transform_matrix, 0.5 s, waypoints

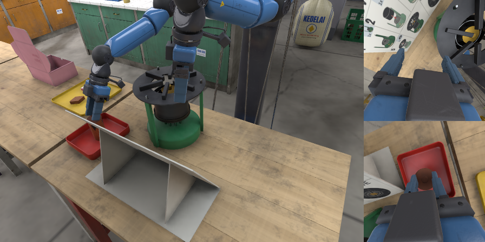R 688 -364 117, 49 -10 -87, -19 -98 0, 36. L 632 17 313, 6 -13 -99, -90 -43 0, 94. Base. Camera 1068 314 639, -62 -44 -65, -53 85 -7
right matrix: 0.852 -0.190 0.488 0.688 -0.163 -0.982 -0.097 -0.364 0.498 0.003 -0.867 0.117; gripper: 0.036
left matrix: 0.426 -0.903 0.062 0.632 -0.893 -0.430 -0.134 0.017 0.147 0.002 -0.989 0.313; gripper: 0.094
base: 0.000 0.000 0.000

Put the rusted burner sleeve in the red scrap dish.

right matrix: 0.852 -0.190 0.488 0.657 -0.163 -0.982 -0.097 -0.363 0.498 0.003 -0.867 0.152
left matrix: 0.426 -0.903 0.062 0.632 -0.893 -0.430 -0.134 0.017 0.148 0.002 -0.989 0.314
